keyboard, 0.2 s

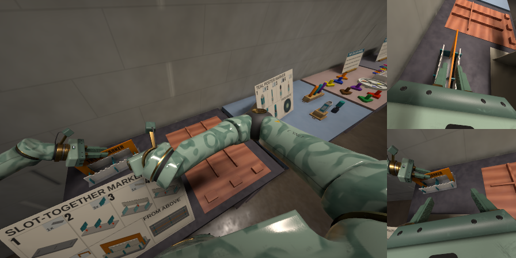R -166 380 244, -52 65 55, 79 11 61, 90. L -404 495 326, 64 64 42, 54 1 -84, 21. Base. Camera 629, 0 73 69, 100 0 0

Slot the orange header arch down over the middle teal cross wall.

L> r1 w1 z3
